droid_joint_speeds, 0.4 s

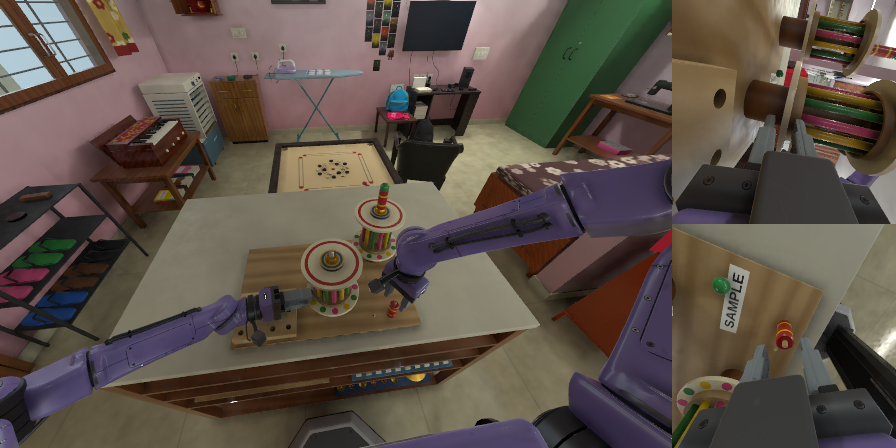R joints 146 32 20 129 -50 -50 128, 391 -212 104, 0 0 -100, -86 -50 0, 42. L joints 56 56 87 107 9 -31 -29, 442 26 80, 16 -98 -14, 2 -14 99, 24. Torso joints 782. Base. Camera 131 -12 661, 71 -10 -70, -14 -99 0

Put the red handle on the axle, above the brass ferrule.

[-0.28, -0.13, -0.06, -0.07, -0.30, 0.30, 0.09, 0.56, 0.00, 0.00, 0.00, 0.00, 0.00, 0.00, 0.00, 0.75, 0.000, 0.000, 0.000, 0.000]
